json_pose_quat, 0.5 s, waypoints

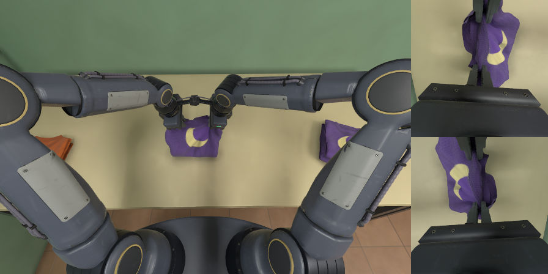R 496 -22 144, 29 21 -93, 95 0 30, 7. L 495 86 144, 30 -21 -93, -95 0 -30, 9. Base. Head 0 54. Camera 45 0 680, 58 0 -81, 0 -100 0
{"right": {"position": [0.496, -0.022, 0.144], "rotation": [0.033, 0.684, 0.707, 0.178], "gripper": 0.007}, "left": {"position": [0.495, 0.086, 0.144], "rotation": [0.035, -0.684, 0.706, -0.179], "gripper": 0.009}, "base": [0.000, 0.000, 0.000], "head": [-0.002, 0.948]}

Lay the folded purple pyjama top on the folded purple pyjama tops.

{"right": {"position": [0.466, -0.022, 0.208], "rotation": [0.101, 0.664, 0.700, 0.244], "gripper": 0.006}, "left": {"position": [0.464, 0.086, 0.208], "rotation": [0.103, -0.663, 0.700, -0.245], "gripper": 0.004}}
